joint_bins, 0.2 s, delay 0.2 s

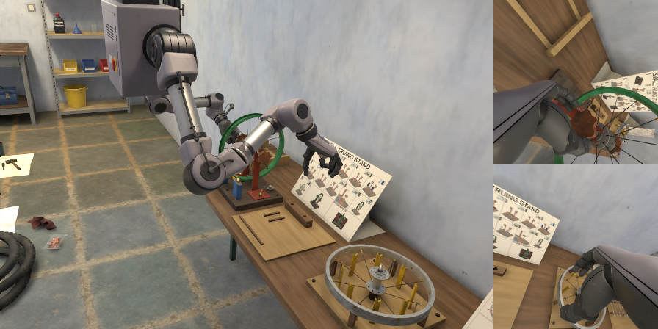R joints -4 38 126 17 -86 41, 442 -419 361, 0 0 -100, 93 -37 0, 64, tips 14 7 124, 24 86 125, 5 87 126, -11 40 66, -27 38 60. L joints 12 23 76 79 -79 65, 495 239 222, -1 -100 0, -43 0 90, 61, tips 15 -11 124, 24 -88 126, 5 -86 125, -11 -40 65, -27 -38 59. Torso joints 677. Base. Camera -267 -1247 871, 43 80 -42, 89 -45 6

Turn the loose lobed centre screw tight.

128 128 128 128 128 128 173 128 128 128 128 128 128 128 128 128 128 128 128 128 128 128 127 127 130 127 128 129 147 128 125 128 128 131 128 128 132 128 128 128 128 128 128 128 128 128 128 128
